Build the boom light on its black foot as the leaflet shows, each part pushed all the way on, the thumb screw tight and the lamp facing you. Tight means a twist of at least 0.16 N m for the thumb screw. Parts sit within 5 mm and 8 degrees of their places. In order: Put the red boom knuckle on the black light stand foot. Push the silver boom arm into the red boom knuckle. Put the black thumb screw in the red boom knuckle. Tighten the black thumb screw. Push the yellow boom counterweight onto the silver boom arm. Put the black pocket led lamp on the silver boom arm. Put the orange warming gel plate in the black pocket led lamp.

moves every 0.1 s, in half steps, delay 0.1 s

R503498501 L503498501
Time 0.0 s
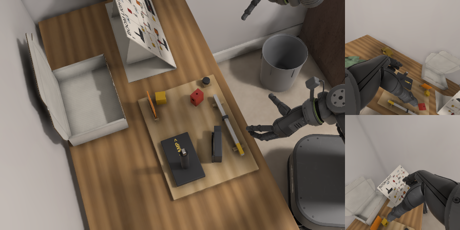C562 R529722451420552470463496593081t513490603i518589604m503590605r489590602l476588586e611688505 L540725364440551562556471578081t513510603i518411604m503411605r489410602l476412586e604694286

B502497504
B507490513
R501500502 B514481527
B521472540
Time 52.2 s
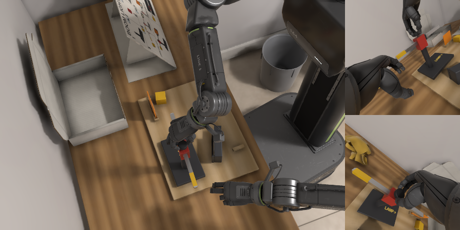C562 R488770363502600500401502488020t511523604i520556605m505555604r491536547l482535543e509704440 L519786334469592523595531503052t513493604i520429605m505428605r491466555l482467550e627739318

R501498502500524504500t499500500i500502500m500502500e535488469
R502500503499448503500t500499500i500502500m500502500e462498539
R502500503498388501500t501498500i500502500m500502500e414508592
R502498503497354499500t501498500i500503500m500503500
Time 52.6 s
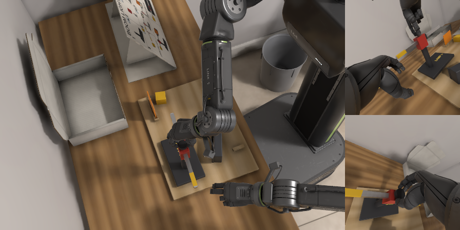C562 R489770363501600501401500516024t510521604i520558605m505558604r492536547l482535543e517701432 L519786333469592523595531503052t513493604i520429605m505428605r491466555l482467550e627739318

R504494503497340499500t500498500
R505494504497336499500m500501500
R505494504497340499500r499499501l500500501
R502494503496346500500t501499500r499499503l500499503
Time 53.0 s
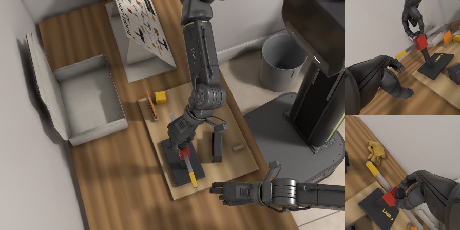C562 R489770363501600502420502440029t511519604i520561605m505560604r492536547l482535543e502704450 L518786334469592523595531503052t513493604i520429605m505428605r491466555l482467550e627739318

R497494504493352499500t501499500l500499502
R495494503493356499500m500500501r500500503
R494496501495356498500t501503500i500498500m500499501r500499506l501499505
R497498502495352498500t501505500i500496500m500496500
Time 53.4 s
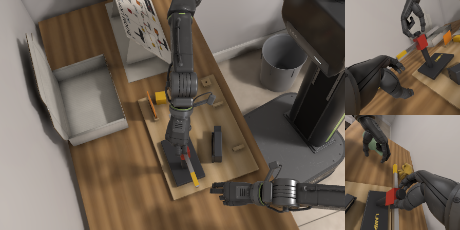C562 R489770364500600503490503401030t512518604i520561605m505561605r491535550l482534545e496715459 L519786334469592523595531503052t513493604i520429605m505428605r491466555l482467550e627739318

R501498502495352496500i500496500m500495500
R505500502495388496500t500499500i499500500m500499500
R506500503495432496500t500507498i499497499m500497499
Rt501517495i499492498m500493497r500500498l500500498
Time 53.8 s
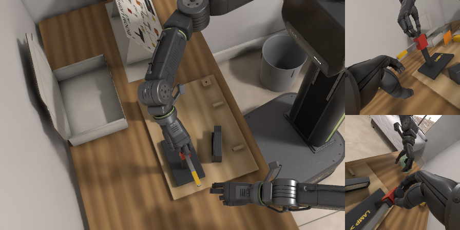C562 R488770363499600502562502421024t513521604i520558605m505557605r491534555l482533550e500726448 L518786334469592523595531503052t513493604i520429605m505428605r491466555l482467550e627739318

Rt502526490i499488496m500489495
R503498505t502524491i499489497r500500497
Ri498488496m500488495l501500498
R504498503500508500500i498488497r500500498e498494508
